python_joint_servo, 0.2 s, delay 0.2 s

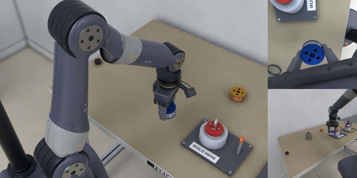R joints -13 23 101 1 56 66, 430 90 104, 1 1 -100, -80 -60 -1, 57. Torso joints 516. Base. Camera 49 -527 891, 29 66 -69, 90 -43 -4
arm.servo_j([-0.231, 0.402, 1.755, 0.010, 0.975, 1.158])
arm.gripper.move(0.057)
torso.move(0.516)
base.move(0.000, 0.000, 0.000)

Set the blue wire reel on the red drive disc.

arm.servo_j([-0.059, 0.490, 1.526, 0.000, 1.116, 0.707])
arm.gripper.move(0.047)
